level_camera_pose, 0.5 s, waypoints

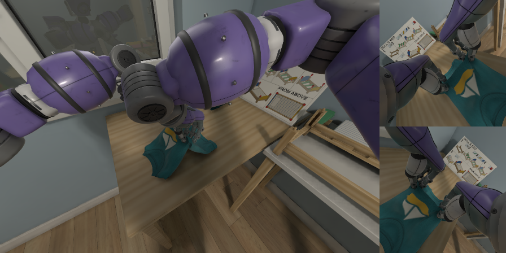R -8 288 271, 1 100 2, 63 -2 78, 3, tips 15 33 125, 22 50 126, 7 52 126, -12 48 121. L -59 290 355, 2 100 1, -98 2 -20, 2, tips 15 -34 125, 22 -51 126, 4 -51 126, -13 -47 121. Base. Head -12 42. Camera 1187, 0 67 74, 100 0 0
R498572318501600502563498578003t500500500i500500500m500500500r500500500 L485573339502600501402502480002t500500500i500500500m500500500r500500500 B500500500 E500500

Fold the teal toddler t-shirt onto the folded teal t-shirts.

R498562318501600502563498578000t504540481i496477488m499487493 L485562339502600501402502480000t505461480i496524488m502513493
